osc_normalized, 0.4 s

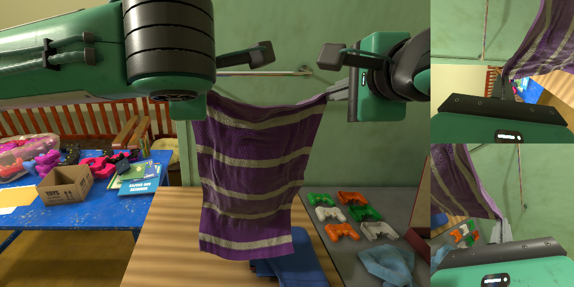R 518 -220 1369, 91 0 -42, 42 0 91, 3. L 520 36 1371, 91 1 -42, -42 -1 -91, 3. Base. Head 0 29. Camera 146 -1 1468, 88 0 -48, 0 -100 0

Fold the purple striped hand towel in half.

[-0.026, 0.000, 0.007, 0.000, 0.000, 0.000, 1.00, -0.023, -0.001, 0.009, 0.000, 0.000, 0.000, 1.00, 0.001, 0.000, 0.000, 0.000, 0.000]
